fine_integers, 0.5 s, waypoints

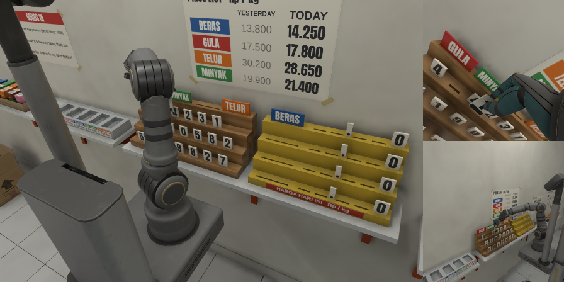R 424 259 1079, 6 0 -100, 100 -6 6, 0, tips 13 30 104, 14 45 105, 5 37 60. Base. Camera -345 -439 1585, 68 46 -57, 51 -86 -9
42410,25932,107940,22585,21221,768,0,1281,3033,10413,1368,4518,10548,519,3693,5998,0,0,0

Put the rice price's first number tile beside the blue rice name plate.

43819,5741,110747,22609,21096,766,0,1251,3293,10394,1419,4257,10489,516,3690,5986,5,6,1
